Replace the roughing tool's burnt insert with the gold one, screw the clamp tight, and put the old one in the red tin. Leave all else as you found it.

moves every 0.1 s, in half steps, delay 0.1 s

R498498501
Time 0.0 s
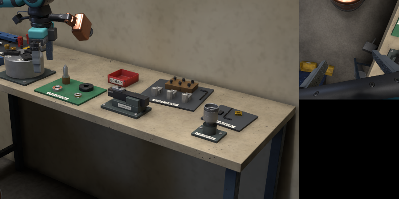C524 R419641621500600500513500599110

B502499501
B506495505
B513489510
B521484515
B528479520
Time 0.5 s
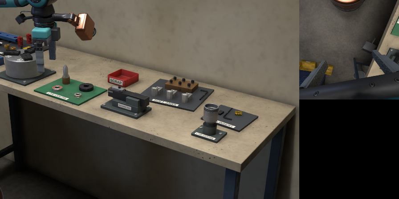C524 R425641620500600500510500599110

B534474525
B539469529
B545466532
B550463535
B554460539
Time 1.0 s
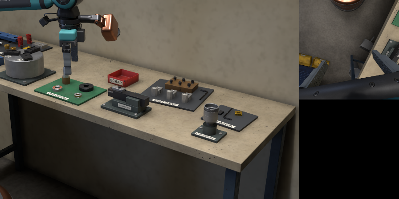C524 R448641618500600500500500600110

B556458541
B559457543
B560456543
B561455544
B561455544
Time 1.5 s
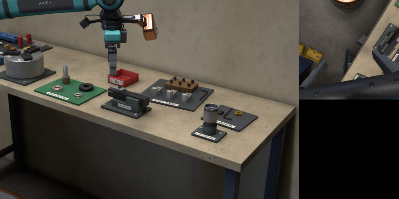C524 R484641619500600500483500599110

B560456543
B557458541
B554460539
B551462537
B546465534
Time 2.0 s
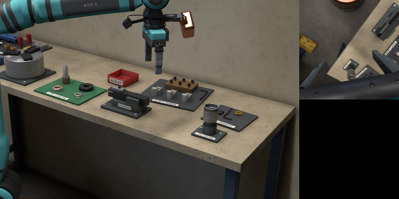C524 R512641625500600500471500596110

B541469530
B535473526
B529478521
B522483516
B515488511
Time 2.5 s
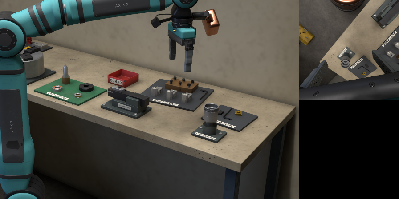C524 R531641631500600500462500593110

B508493507
hold
hold
hold
hold
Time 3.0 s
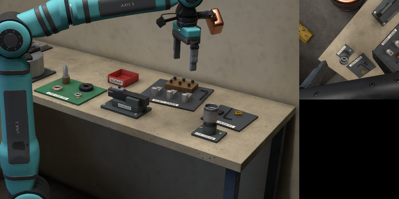C524 R532641631500600500462500592110

hold
hold
R508504509500494500500
R523512520500488500500
R544526539500478500500
R566536554500470500460
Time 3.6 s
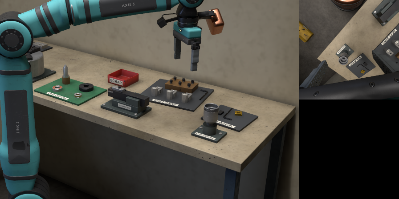C524 R535642634500600500457500590110

R584548573500460500460
R600556585500452500460
R610564593500448500460
R615566596502446499460
R615570596502442499474
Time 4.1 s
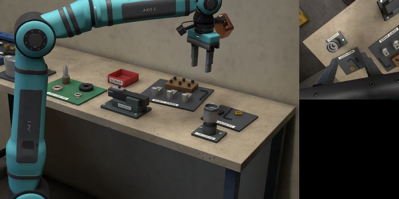C524 R554653650500600499432500573029

R611576594502442499500
R606590588502452499500
R594604580500466500500
R575610562500480500500
R553608546
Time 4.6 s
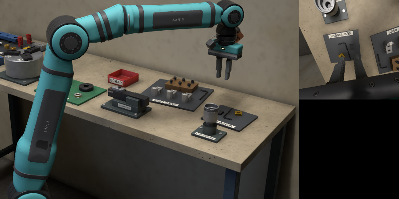C524 R574671667500600499413500550022

R533590529502496499500
R520570517
R511542509
hold
hold
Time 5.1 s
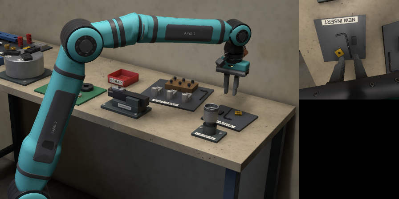C524 R579685671500600500412500548022

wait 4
R497496500
R496494498
hold
hold
hold
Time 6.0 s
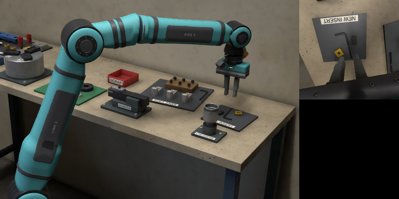C524 R579685671500600500412500548022

hold
R498514501
R497532503
R495556504
R497570505500500500493
R495570504
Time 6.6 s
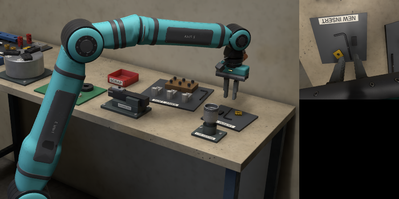C524 R579690671500600500412500548020

R497562503
R496552501
R497542500500500500500
R497528500
hold
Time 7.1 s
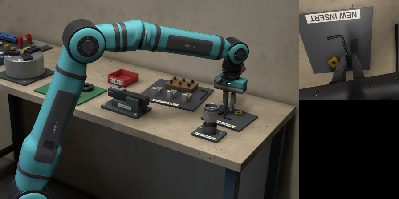C524 R579702671500600500412500548015

hold
hold
R500504500500500500485
hold
hold
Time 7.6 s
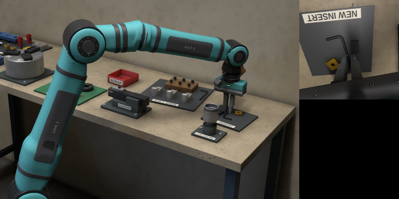C524 R579702672500600500412500548005

hold
R499496498
R499482498
R497458500
R497428500
R487396503510506505500
R473370508529516515500
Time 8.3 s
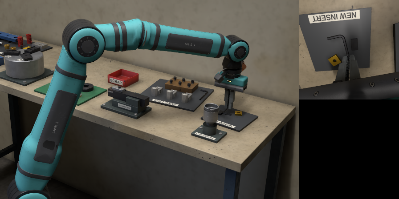C524 R578692672499600502413498549005

R448356513549528523500
R422354517564536531500
R395372520571542536500
R377398523574544539500
R358426523574544539500
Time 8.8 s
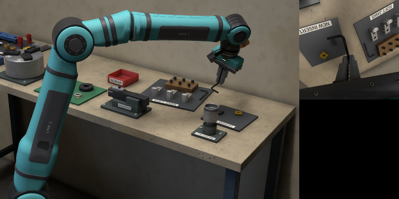C524 R562668675485588544432458560005

R342448523575544541500
R333460521575544541500
R326466519574546542500
R324470517574544542500
R326470516572544540500
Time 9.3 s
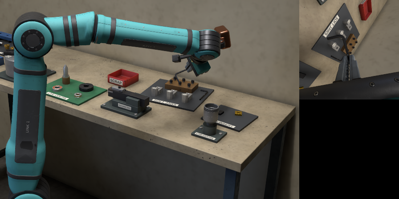C524 R533661679484556582462420547005

R329472514572544540500
R335472511572542540500
R345488508567538537500
R359514506557532532500
R385546502541522523500
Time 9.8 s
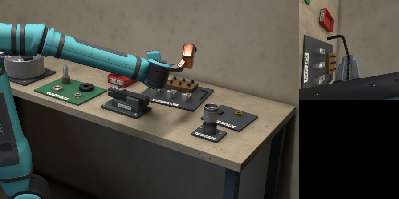C524 R502658681501510599494401510005

R416576501
R448584501
R469576501
R483554499500500500500
hold
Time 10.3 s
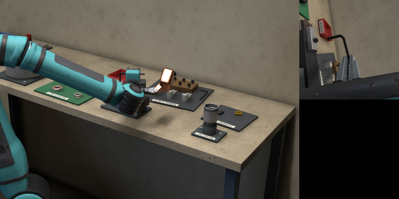C524 R490672681506500600500400500005

hold
hold
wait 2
R500502500504500499500
R501504502509500498500
R501506502510500499500
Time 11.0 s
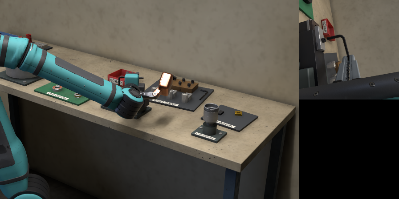C524 R490673681506499600500400499005

R500506500
R497506500
R497504500
R497506500
R499506498
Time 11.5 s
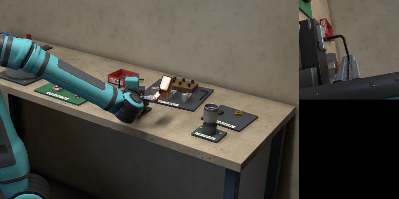C524 R490675681506495600500400496005

hold
hold
hold
R497500500499500498524
hold
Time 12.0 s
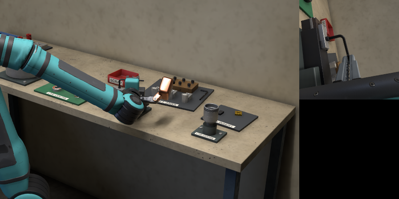C524 R490676681506495600500400495005

hold
hold
R499496498
R499486498
R499478498
R499478498
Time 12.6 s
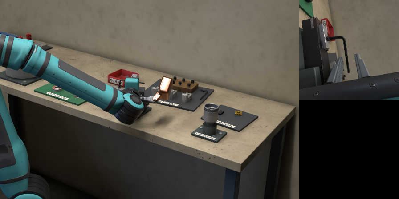C524 R490675681506496600499400496029

R499482498
hold
R498494494
R498496491
R498496489
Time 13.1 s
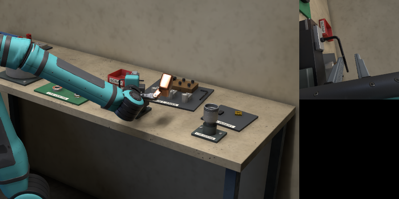C524 R490673681506496600499400496029

R498496489
R498498486
R494498481498498501500
R493500477495496504500
R491502481485486513500
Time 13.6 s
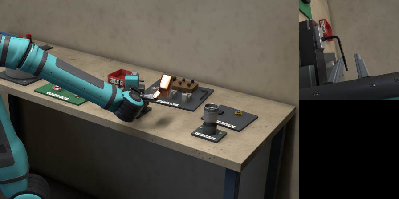C524 R490673678505497600500400497029

R490506488474478522472
R488510495459468533500
R485512498449464536500
R485512498439466540500
R486512496432470538500
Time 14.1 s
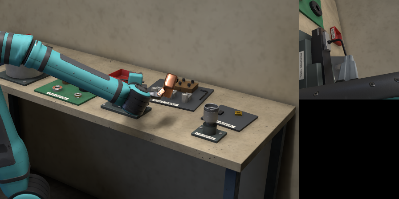C524 R488675676485521597517404523000

R488512495427476535500
R489512494423480530500
R489512494420488524500
R492514494418494518500
R493512492417502511500
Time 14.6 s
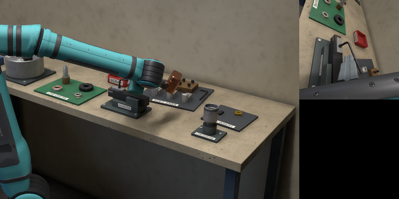C524 R486678676465560572529434569000

R496510493416508504500
R498508491417516496500
R501508492417522487500
R502508493422528478500
R505504493427532471500
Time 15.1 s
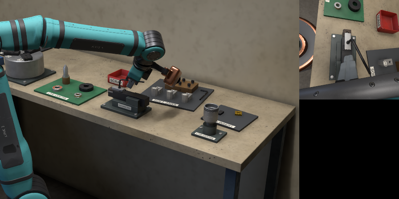C524 R486680674470588537536474590000

R506502495439532466500
R506500495450532464500
R506500495462526469500
R505498496473520475500
hold
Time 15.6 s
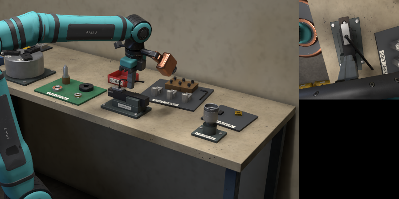C524 R487681674495600505552498586000

hold
R499498498497502497500
hold
hold
hold
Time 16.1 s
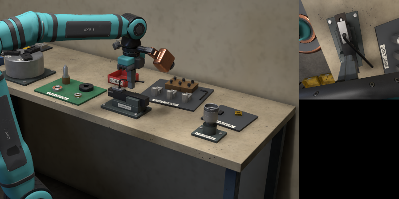C524 R487681673500600500555500584000

R505500515
R510502533
R511502567
R499500594
R466498607
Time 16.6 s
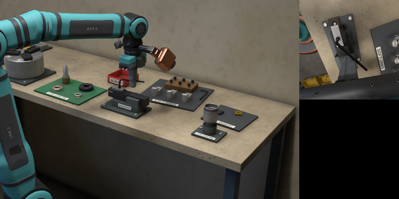C524 R488681684500600500555500584000

R426498601
R388496566
R368496519
R374496459
R399496411
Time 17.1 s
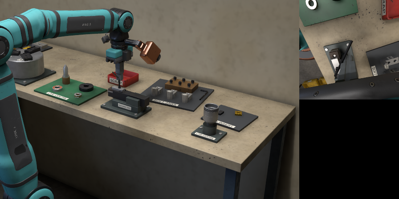C524 R470681692501600500555500584000

R449496377
R502498368
R559498388
R601500421
R624498475
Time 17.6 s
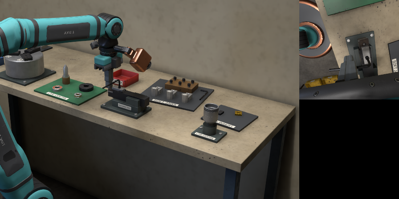C524 R473681670500600501555499584000

R627498527
R599500581
R560500615
R498498626
R445496617
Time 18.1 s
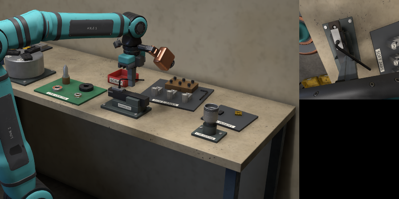C524 R487681687500600500555500584000

R397496579
R372496532
R372496471
R391496420
R439498384
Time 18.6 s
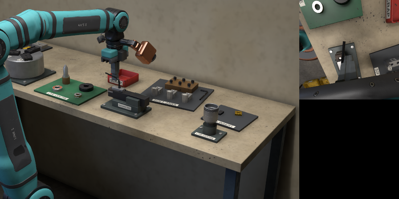C524 R465681687501600500555500584000

R491498368
R549500380
R594500410
R620500464
R628498516
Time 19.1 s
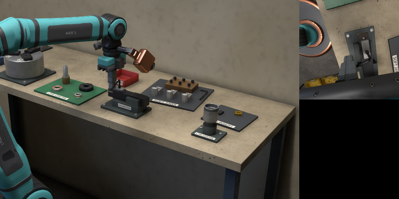C524 R477681670500600501555499584000

R604498571
R569498610
R510498627
R456498623
R406498587
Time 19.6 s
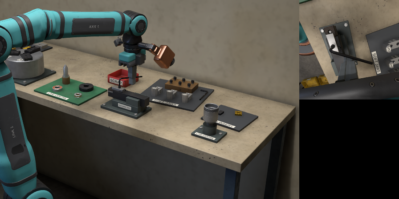C524 R486681688500600500555500584000

R375496542
R369496481
R386496430
R430498389
R478498368
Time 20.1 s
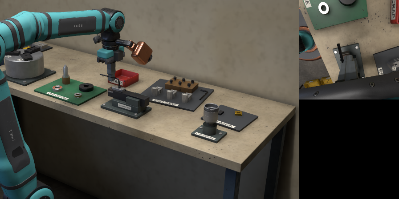C524 R465680686501600500555500584000

R538498377
R585498402
R618500453
R630498506
R612500562
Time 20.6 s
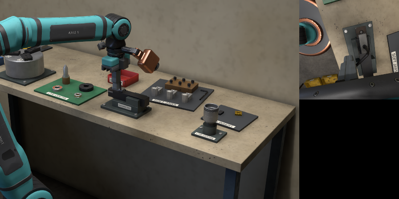C524 R481680671500600501555500584000

R579498603
R521500625
R466498625
R413498595
R379496552
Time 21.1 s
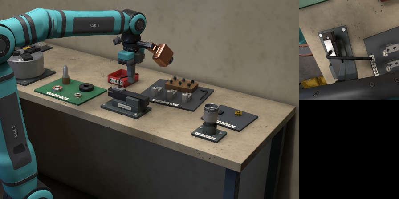C524 R481681693500600499555500584000

R369496492
R379496441
R419498395
R465498371
R521498375
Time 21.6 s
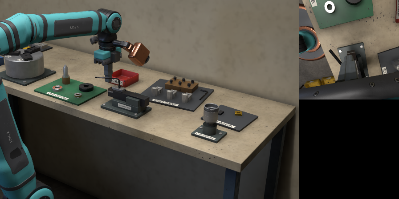C524 R464680682500600500555499584000

R558498396
R572498430
R565498459
R538498480
R513498491
